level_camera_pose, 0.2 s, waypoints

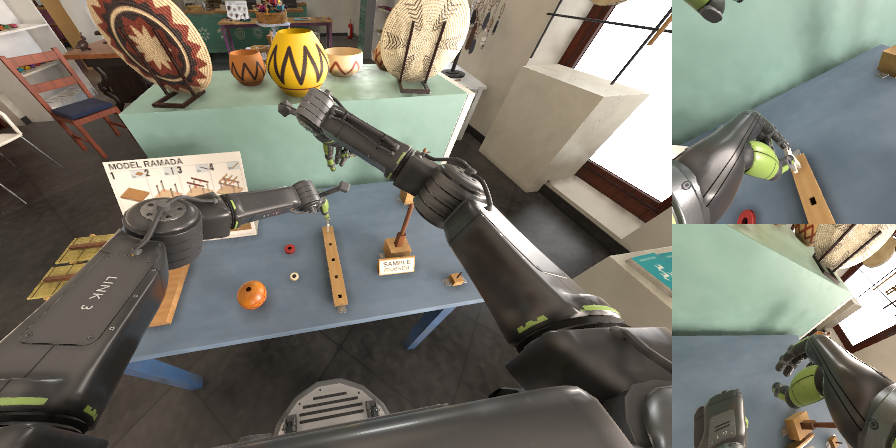R 1 368 567, -2 100 7, 54 -5 84, 16, tips 15 31 124, 24 62 125, 6 62 125, -10 40 66, -21 39 59. L -31 553 541, 26 97 5, 16 1 -99, 0, tips 15 -37 124, 16 -59 125, 7 -44 70, -9 -40 63, -20 -38 55. Base. Head -8 48. Camera 1421, 0 74 67, 100 0 0
R500592392498600507554495584016t500500500i500500500m500500500r500500500l500500500 L492638385526597505516501401000t500500500i500500500m500500500r500500500l500500500 B500500500 E500500

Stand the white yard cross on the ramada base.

Ri500501500r500501500 L492634385526596505516501401000t501487496i502512496l500500501
